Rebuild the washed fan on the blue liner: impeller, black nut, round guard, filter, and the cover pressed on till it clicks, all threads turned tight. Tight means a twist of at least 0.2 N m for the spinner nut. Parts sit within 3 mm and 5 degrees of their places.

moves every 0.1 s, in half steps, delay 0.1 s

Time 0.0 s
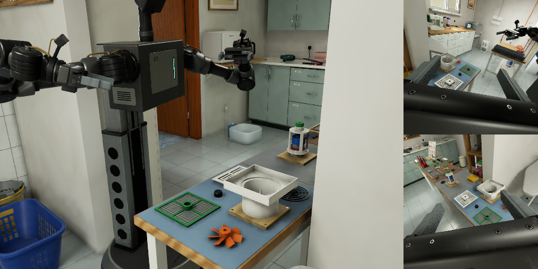C519 R436543476594529517520493402110e333548514 L530539596476507403403502524110e556579705

hold
R500494500 L500494500
R500482500e500482500 L500482500e500482500
R500466500e500464500 L500466500e499466501
R500450500e500452500 L500450500e500452500
R499444501e501450499 L499444501e504446499
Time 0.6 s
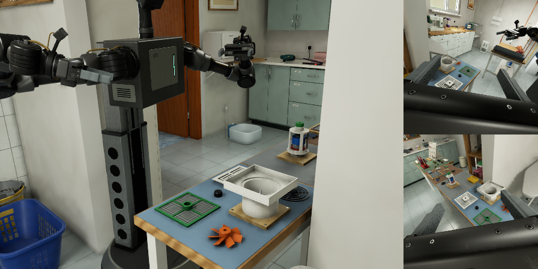C519 R436538476594529517520493402110e333545514 L530534596476507403403502524110e556575705

R500448500e501452499 L499446501e504448499
R500454500e500456500 L501454501e500454500
R500456500e500456500 L501456501e500456500
R500460500e499458501 L500460500e499460501
R500472500e498466504 L500474500e494472503
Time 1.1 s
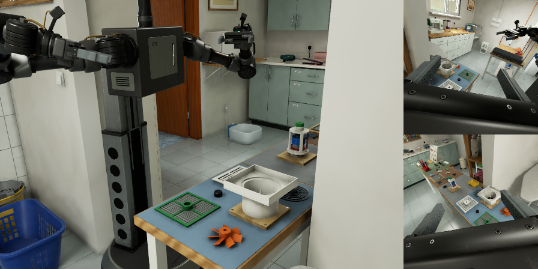C519 R436525476594529517520493402110e333533514 L530521596476507403403501524110e557563704

hold
hold
hold
hold
R501500501
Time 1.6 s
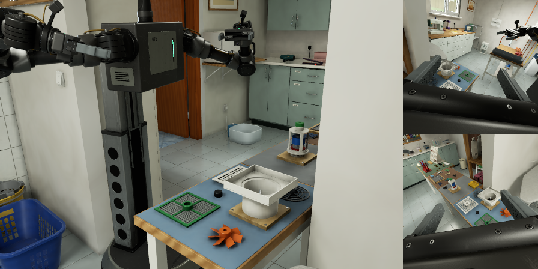C519 R436523476594529517520493402110e333529514 L530519596476507403403502524110e556559705

hold
B508500492
B521500477
R502502496 L504502496 B537499460
L512504489 B548498448
L510504488 B555497442
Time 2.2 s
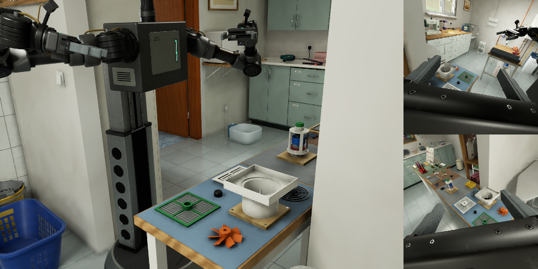C519 R432522473595529511514492401110e333529517 L534519588470507405405502530110e567559693

R503502494 B556497442
B551498448
B541498458
B526499471
R497496506 B510499489
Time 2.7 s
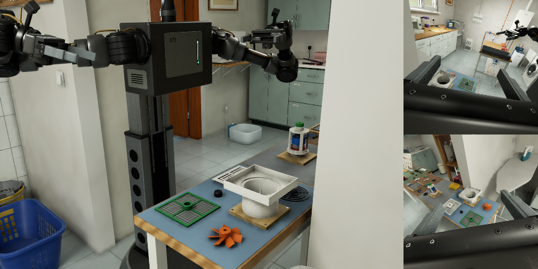C519 R426523458595529492494493400110e335528523 L548520550452507413413501549110e600559649

R497496508 L494496511
hold
hold
hold
hold
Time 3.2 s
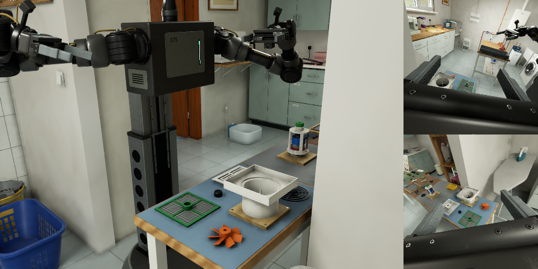C519 R424523459595529490492493401110e335529523 L547519549450507414413502550110e603559645

hold
hold
B500500500
R503500500
R509508492501500501500
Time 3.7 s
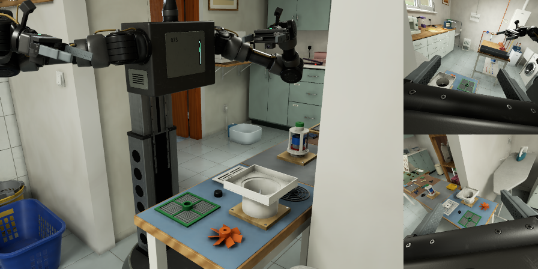C519 R424523458595529491492493401110e335529523 L548519548450507414413502550110e603559645

R522518482506500506500
R533530474508502509500e511496456
R548542466511502512500e521498441
R560554459514502515500e530498427
R572568454516504520500e538492415
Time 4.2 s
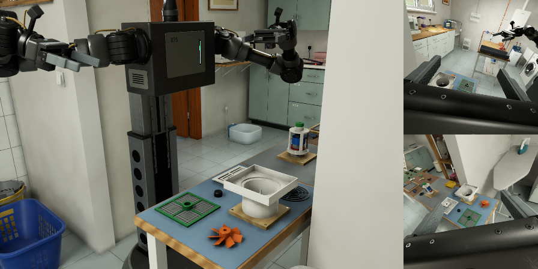C519 R431529453593535492492497400110e338528515 L548519548450507414413502550110e603559645

R583580454515504527500e549488404
R589592460513504531500e559488400
R591602466512502536500e573486397
R591608471507502540500e585484397
R590612478502502545500e596486395
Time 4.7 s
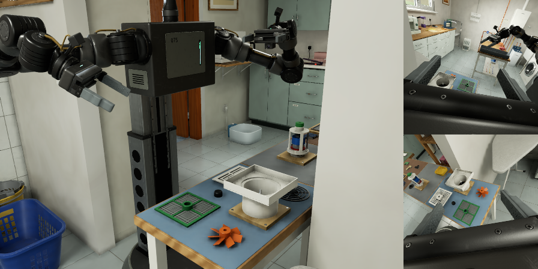C519 R452550443583556495489508401110e352525491 L548519548450507414413502550110e603559645

R582608485497500547500
R575604489492498546500
R567598495486496546500e614488422 Le500498500
R558586497482494545500e616484434
R548572496481492541500
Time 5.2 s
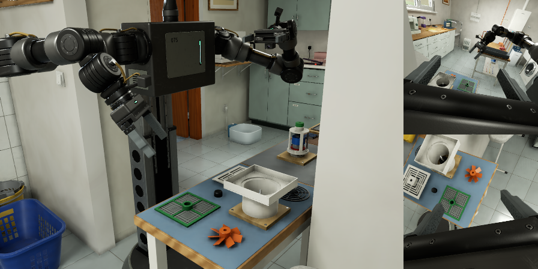C519 R472578439554584493488500401110e378522468 L548519548450507414413502550110e603559645

R541562497479492536500
R537548498478492532500
R533536497477490528500
R526526495480492522500e574492482
R520518498484492515500e558490489
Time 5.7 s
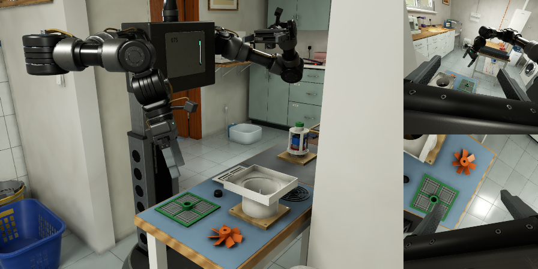C519 R483592438527594479499479402110e405520457 L548519548450507414413502550110e603559645

R513512499488494511500
R506506500
hold
hold
R518528496508504503460
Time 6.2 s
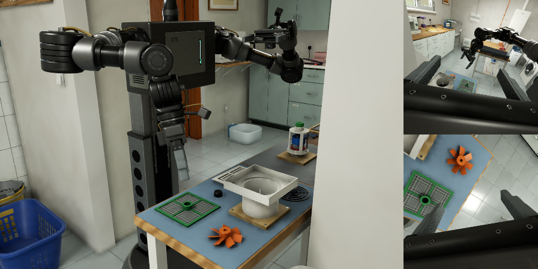C519 R486595437520594472505471405110e413519455 L548519548450507414413502550110e603559645

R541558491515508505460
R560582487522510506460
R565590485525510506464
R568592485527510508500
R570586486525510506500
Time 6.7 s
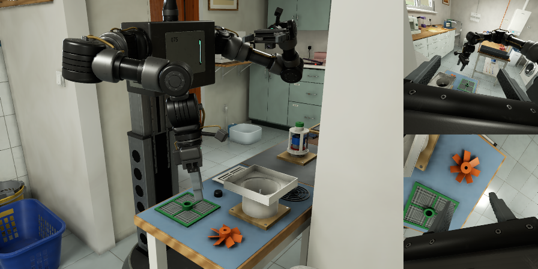C519 R496610435515598485500485401062e429525454 L548519548450507414413501550110e603559645

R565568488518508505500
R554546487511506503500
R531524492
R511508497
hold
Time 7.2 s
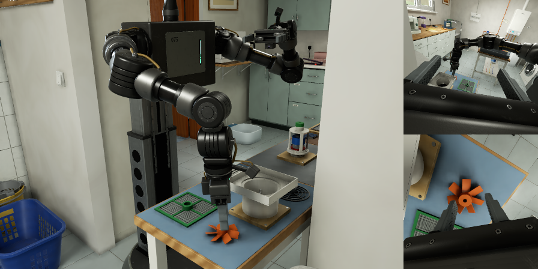C519 R511625432509600499494500400054e453535459 L548519548450507414413501550110e603559645

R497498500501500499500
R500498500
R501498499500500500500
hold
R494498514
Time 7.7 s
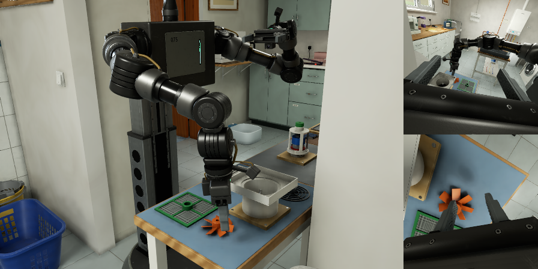C519 R511625432510599500494500400054e454535459 L548519548450507414413502550110e603559645

R485494539500500497500
R476490564500500494500
R471488580499500493500
R468488591499498493500e428494488
R469486595502498493500
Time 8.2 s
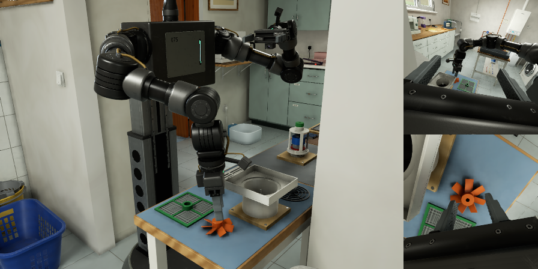C519 R507624443513599499494499400054e442534456 L548519548450507414414502550110e603559645

R471488591502500493500
R474494583502500493500
R477506566
R485522542502498496500
R494524520
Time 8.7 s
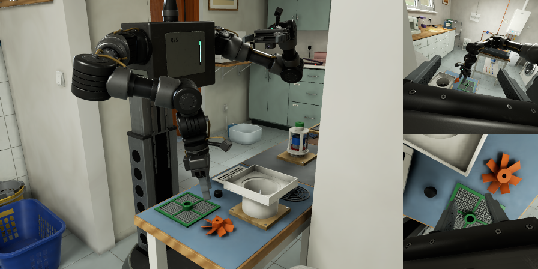C519 R500622464519598498495499400054e430535455 L548519548450507414414502550110e603559645

R497516508
hold
hold
hold
R509494478500494500500
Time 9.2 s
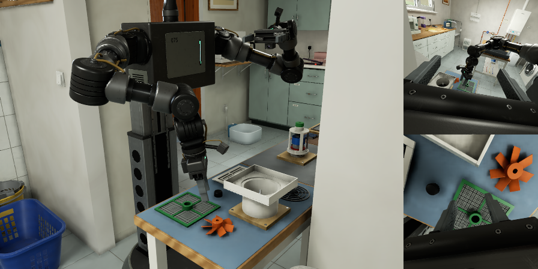C519 R499625467520598499495500400054e429537455 L548519548450507414413502550110e603559645

R517490451500486500500
R524484430500480500500
R526484420500476500500
R526486420500476500500
R523492428500476500500
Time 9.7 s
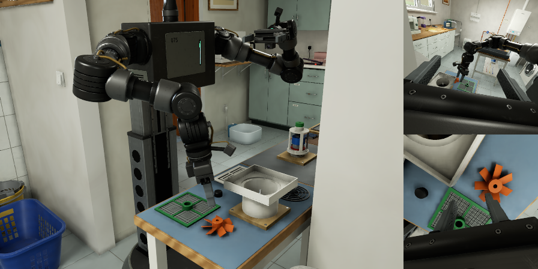C519 R503623455520598502508500400054e432535455 L548519548450507414413502550110e603559645

R517510451499480499500
R509524472499486499500
R502520490
R500508497
hold
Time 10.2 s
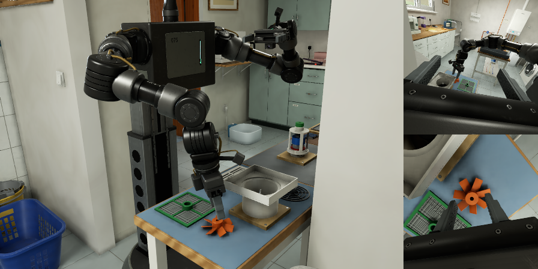C519 R507625443520598505523500403054e438535456 L548519548450507414413502550110e603559645

R500500500499500501500
hold
hold
R500518500
R501536501
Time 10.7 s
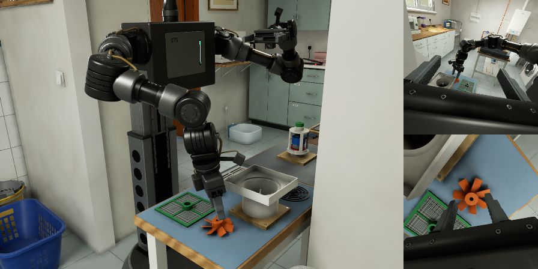C519 R507625443519598504523500403054e439535456 L548519548450507414413502550110e603559645

R500542503
R501530501500500500460
R500516500500500500460
R500508500500500500460
R501502501500500500463
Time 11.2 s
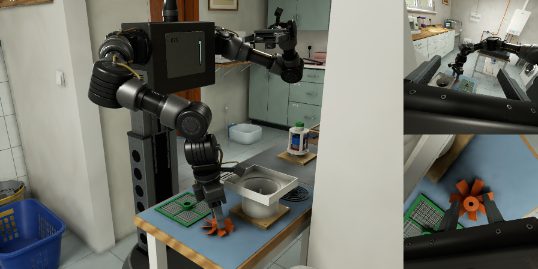C519 R507633443519598504523500403038e440539456 L548519548450507414413501550110e603559645

hold
hold
hold
hold
hold
R497470497
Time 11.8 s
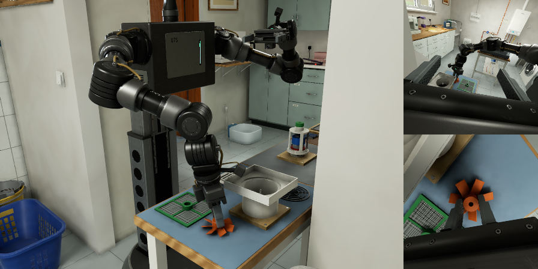C519 R507633444519598504523500403029e441539457 L548519548450507414413502550110e603559645

R493438496500502500500
R492408494500504500500
R489398497500504500500e476438492
R493392498500504500500
R501398501500506500500
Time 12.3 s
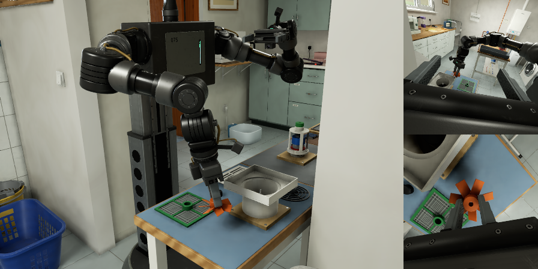C519 R505614442520598503521499402029e436530455 L548519548450507414413502550110e603559645

R532418516501510501500
R563444534501514501500e554456507
R585472549501514501500e573472510
R592490553500514500500e582486516
R593500555500516500500
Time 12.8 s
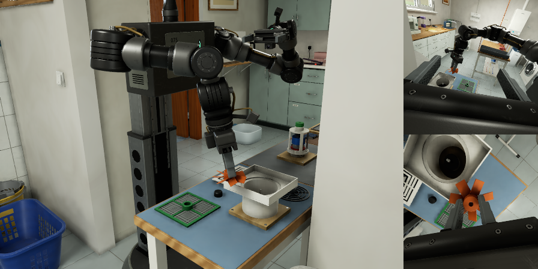C519 R518599450520598502511500401029e443519456 L548519548450507414413502550110e603559645

R592506553499516499500
R582524546499514499500
R567546539500510500500
R539558524500506500500
R515554507
